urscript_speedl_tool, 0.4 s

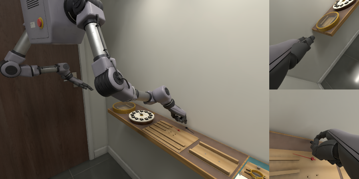R 242 430 770, 0 100 0, 99 0 16, 0, tips 32 78 94, 26 110 121, 5 40 64, -11 38 59, -27 36 54. L -447 358 1143, 1 100 0, -95 1 -32, 29, tips 56 -104 75, 30 -143 96, 5 -153 102, -20 -145 97, -44 -123 85. Base. Camera 466, 0 28 96, 100 0 0

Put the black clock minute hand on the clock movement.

speedl(in_tool([0.000, 0.010, 0.011, 0.00, 0.00, 0.01]), a=5) # right
rq_move(255) # right
set_thumb([0.000, 0.000, 0.000]) # right
set_index([0.000, 0.000, 0.000]) # right
set_middle([0.000, 0.000, 0.000]) # right
set_ring([0.000, 0.000, 0.000]) # right
set_little([0.000, 0.000, 0.000]) # right
speedl(in_tool([0.000, 0.000, 0.000, 0.00, 0.00, 0.00]), a=5) # left
rq_move(178) # left
set_thumb([0.000, 0.000, 0.000]) # left
set_index([0.000, 0.000, 0.000]) # left
set_middle([0.000, 0.000, 0.000]) # left
set_ring([0.000, 0.000, 0.000]) # left
set_little([0.000, 0.000, 0.000]) # left
set_base([0.000, 0.000, 0.000])
